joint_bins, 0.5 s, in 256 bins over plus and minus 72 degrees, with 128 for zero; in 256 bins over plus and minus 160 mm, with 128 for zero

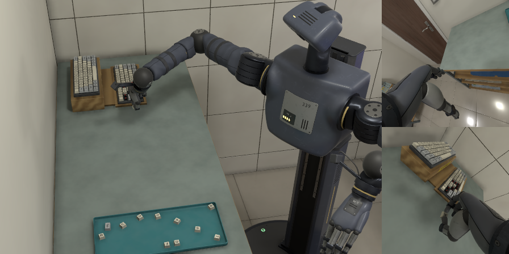R joints 110 110 -116 111 49 -105 119, 257 -641 58, 0 0 -100, -48 -88 0, 4, tips 18 33 106, 18 59 108, 7 45 63, -10 42 56, -22 42 51. L joints 80 83 -59 125 77 -80 41, 460 351 223, 0 0 -100, -100 0 0, 96, tips 15 12 123, 21 -106 124, 4 -106 125, -13 -107 122, -28 -104 102. Torso joints 680. Base. Camera 1397 694 1284, -59 -54 -61, -68 74 1

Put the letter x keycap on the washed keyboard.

122 143 138 106 122 144 104 0 128 128 128 128 128 128 128 128 128 128 128 128 128 128 128 128 128 128 128 128 128 128 255 128 128 128 128 128 128 128 128 128 128 128 128 128 128 128 127 128 128 128
